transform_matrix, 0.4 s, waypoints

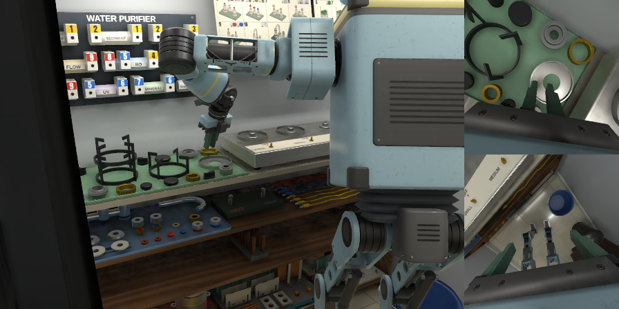R 309 -97 1053, 0 0 -100, 0 -100 0, 110. L 308 528 870, 24 24 -94, 71 -70 1, 18. Base. Camera -1009 421 1287, 95 2 -33, 2 -100 1
right matrix: 1.000 -0.001 0.005 0.309 -0.001 -1.000 -0.001 -0.097 0.005 0.001 -1.000 1.053; gripper: 0.110
left matrix: 0.656 0.715 0.243 0.308 0.673 -0.699 0.241 0.528 0.342 0.005 -0.940 0.870; gripper: 0.018
base: 0.000 0.000 0.000

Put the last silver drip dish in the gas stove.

right matrix: 1.000 -0.001 0.005 0.310 -0.001 -1.000 -0.001 -0.098 0.005 0.001 -1.000 1.053
left matrix: 0.628 0.746 0.223 0.291 0.701 -0.666 0.254 0.550 0.338 -0.003 -0.941 0.832
